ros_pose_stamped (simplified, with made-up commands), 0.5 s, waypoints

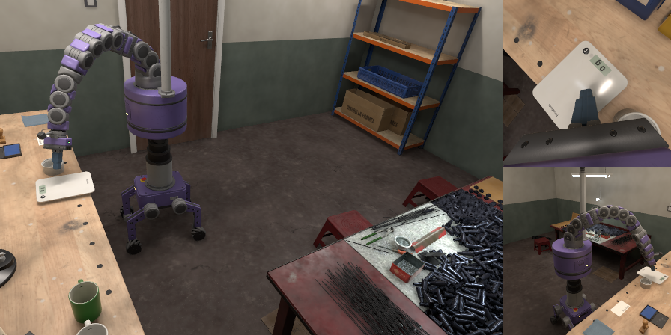R 511 470 346, 17 41 -90, 88 -47 -5, 0. Base. Camera 337 1944 1241, -38 -75 -53, -91 39 10
pose: {position: {x: 0.5114, y: 0.4696, z: 0.3458}, orientation: {x: -0.838, y: -0.495, z: -0.182, w: 0.138}}
gripper: {position: 0.0000}
base: {forward: 0.0000, left: 0.0000, turn_left: 0.000}

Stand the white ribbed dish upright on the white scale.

pose: {position: {x: 0.5388, y: 0.3913, z: 0.3562}, orientation: {x: -0.821, y: -0.524, z: -0.175, w: 0.144}}
gripper: {position: 0.0212}
base: {forward: 0.0000, left: 0.0001, turn_left: 0.000}
